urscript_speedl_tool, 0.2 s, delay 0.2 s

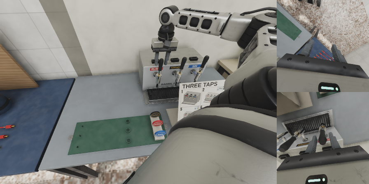R 119 317 506, 0 100 0, -99 0 -12, 40. L -432 182 -89, 0 100 1, -75 0 -66, 61. Base. Head -42 47. Camera 1341, 0 73 68, 100 0 0

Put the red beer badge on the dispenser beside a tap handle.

speedl(in_tool([0.089, -0.001, 0.000, 0.00, 0.00, 0.00]), a=5) # right
rq_move(162) # right
speedl(in_tool([0.000, 0.000, 0.000, 0.00, 0.00, 0.00]), a=5) # left
rq_move(114) # left
set_base([0.000, 0.000, 0.00])
set_head([0.00, 0.00])
